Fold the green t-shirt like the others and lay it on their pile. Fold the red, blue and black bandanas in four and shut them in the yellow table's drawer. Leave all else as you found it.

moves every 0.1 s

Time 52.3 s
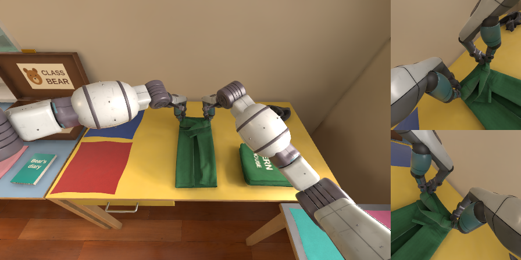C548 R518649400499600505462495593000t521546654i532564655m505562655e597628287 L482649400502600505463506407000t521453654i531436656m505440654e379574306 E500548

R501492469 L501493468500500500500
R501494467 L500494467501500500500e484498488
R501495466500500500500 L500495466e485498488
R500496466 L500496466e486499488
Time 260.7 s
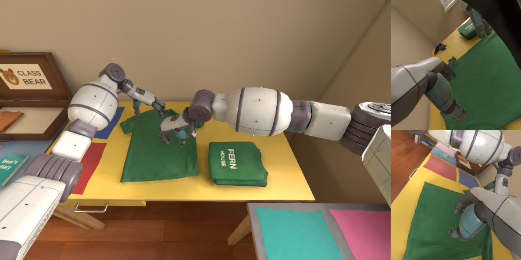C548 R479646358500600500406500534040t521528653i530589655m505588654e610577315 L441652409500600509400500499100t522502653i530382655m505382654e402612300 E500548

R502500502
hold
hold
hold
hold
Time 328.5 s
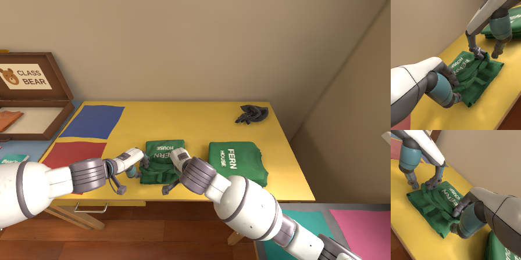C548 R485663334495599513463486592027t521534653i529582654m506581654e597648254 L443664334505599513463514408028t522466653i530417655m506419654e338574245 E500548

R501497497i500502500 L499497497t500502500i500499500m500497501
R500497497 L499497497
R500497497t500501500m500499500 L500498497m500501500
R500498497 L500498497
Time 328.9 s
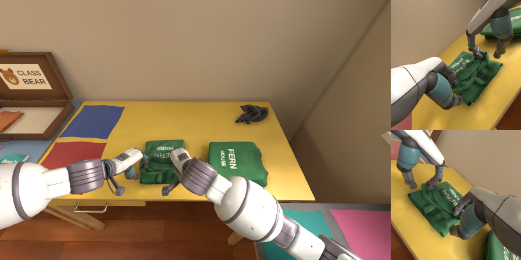C548 R485662333495599513463486592033t522531653i529584654m506585655e597648254 L443663333505599513463513408032t522469653i530416655m506416655e337573244 E500548

R501498497 L500497497
L499498498
R501499499
hold
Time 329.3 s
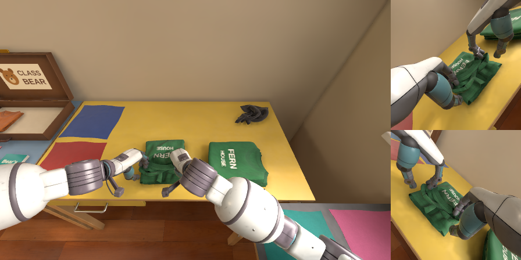C548 R485661332495599513463486592032t522531653i529584654m506584655e597648254 L443662332505599513463514408032t522468653i530416655m506416654e337573244 E500548

L500500500
hold
R499493501498500499500 L500493501498500500500
R498480502494500498500 L501480503495500502500
R498476503493500498500 L501477503494500502500
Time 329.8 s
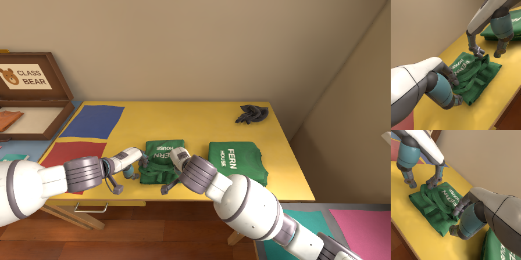C548 R485658332496599510463489592032t522531653i529584654m506584655e595648257 L443659332504599510463511408032t522468653i530416655m506416654e337571245 E500548

R499486502 L501486502496500502500
hold
hold
hold
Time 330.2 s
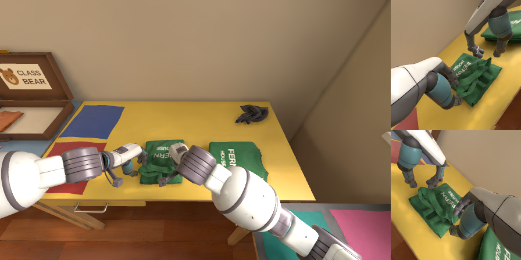C548 R485655333497600506462493592032t522531653i529584654m506584655e593647260 L443655333502600506463507407032t522468653i530416655m506416654e337570246 E500548

hold
hold
hold
R498497507499500499500t500502500i500498500m500497500e497496511 L501498506498500500500t500497500i500503500m500502500
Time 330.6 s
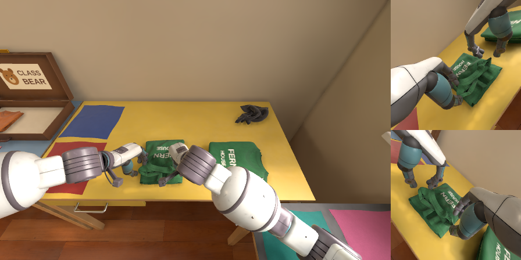C548 R485655333497600506462493592032t522532653i529584654m506584655e593647260 L443655333502600506463507407032t522468653i530416655m506416654e337570246 E500548

R497495514497500498500t500505500i500496500m500495500 L503496513497500501500t500495500i500506500m500505500
R496495519495500498500i500496500m500495500 L504495519496500502500t500495500i500506500e507501520
R496499519495500498500t500504500i500495500m500495500 L504498519495500502500t500495500i500506500m500505500
R496498519495500498500t500504500i500496500m500495500 L504498519495500502500t500495500i500506500m500505500
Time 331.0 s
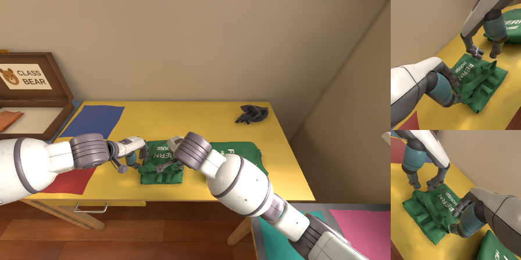C548 R483654340500600500462500593021t522537653i529579655m506578655e589645267 L444654339500600500463500407019t522462653i530424655m506422654e339571252 E500548

R496499517495500498500t500504500i500495500m500495500 L505499517495500502500t499495500i500506500m500505500
R496500517496500499500t500504500i500495500m500495500 L505500517496500502500t499495500i500506500m500505500
R496503517497500499500t500504500i500495500m500495500 L505502518497500501500t500495500i500506500m500505500
R496504517498500499500t499504500i500495500m500495500 L504505517497500501500t500495500i500506500m500505500
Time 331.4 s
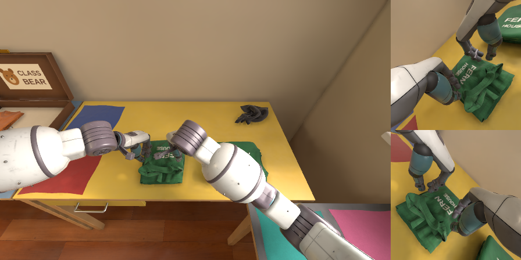C548 R482654346502600494462506592010t522542653i529573655m506571655e584643274 L446654346498600494463494407006t521456653i530431655m506428654e343573261 E500548

R497506517498500499500t499504500i500495500m500495500 L505506517498500501500t500495500i500506500m500505500
R497509515498500499500t500504500i500495500m500494500 L504508516498500501500t500495500i500504499m500505500
R497510513498500499500t500505500i500495500 L505511513498500501500t500495500m500505500
R498513509498500499500t500505500i500495500 L502514509498500501500t501492498i500506498m500502499e507504511
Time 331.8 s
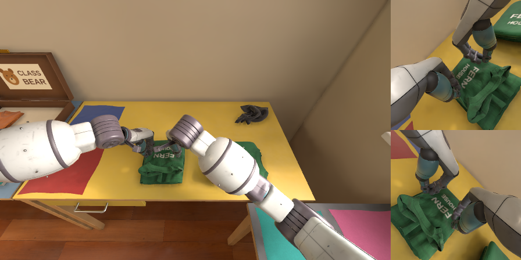C548 R481658352504600491462510592000t521547653i529567655m506565655e581642277 L448658352496600491463490408000t521451654i530435655m506435654e347576267 E500548

R499515505t500505500 L501516504t502481493i499513495m500505497
R500513501t500503499i500497499m500498499 L500512501t502481492m500505497
R500509500t501513495i500490496m500495497 L501508500500500500500t502486495i499510496m500503499
R500504500t502517494i500488495m500494497 L501504500t504477490i499520492m501505498
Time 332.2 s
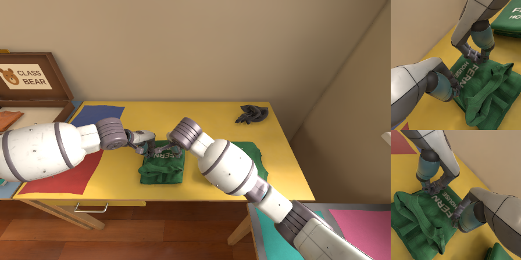C548 R481662353504599491463510592000t521551652i530564655m506562653e580642276 L448663353496599490463489408000t521447652i530435655m506437653e348578269 E500548

Rt501509497i500493497m500498499 Lt505470486i499526489m501507497
Rt501501500i500498499m500502501
R500500500 Lm500506497
Rt500501500 Lt506469485m500506496
Rt500501499i500498499
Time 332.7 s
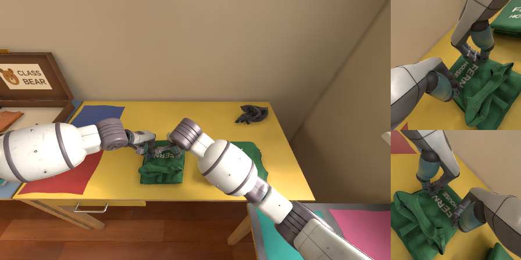C548 R480663353504599491463510592000t521550653i530565654m506563654e580642276 L448663353496599490463489408000t520447652i529438655m506439652e348578269 E500548

Lm501506497
R500503500 L500503500
R500508500 L500508500
R500513500 L500513500
R500515500 L499515500
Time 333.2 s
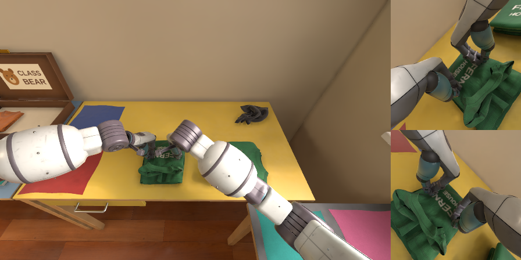C548 R480665353504599491463510592000t521550652i531565654m506563654e581643275 L448666353496599490463489408000t520447652i529438655m507439652e349579269 E500548

R500513500t501507498i499494498m500496499e503501498 L499513500
R500509500t503520493i498485495m501492497 L499510500
R500505500t504531487i498478491m501489495 L500506500
Rt505531486i499478490
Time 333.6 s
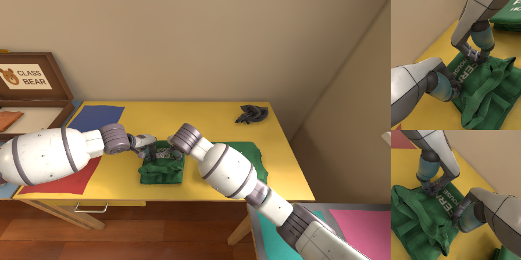C548 R480669353504599491463510592000t520552652i530563655m506559653e581643275 L448669353496599490463490408000t520448652i529438655m507439652e349581269 E500548

R500503500
hold
hold
Li499524489
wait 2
R501503499t504520492i500487494m500501499 L499503499t505478491i499514494m500498500
R501503498t502484504i501520504m499529506 L499503497t502514503i501480504m499470506
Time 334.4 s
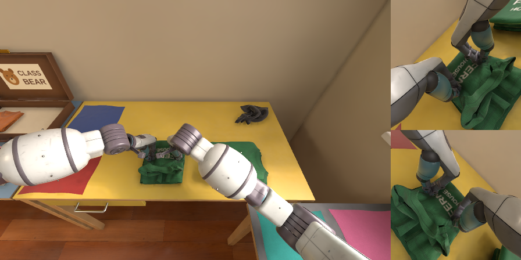C548 R480669353504600491463510592000t520553652i530563655m505560653e581643274 L448669353496599491463490408000t519448652i529438655m507439652e349581269 E500548

R501502497t499451504i501548504m499556505 L498503496t500546504i501447503m499448505
R501502496t498440501i501555502m500561501 L498503496t500556501i501441500m500446502
R502505497t502441493i498552495m502551496 L497506497t502559493i500444495m500455498
R501508499t503463491i498543488m503534493 L498509499t502531493i501458488m500465493
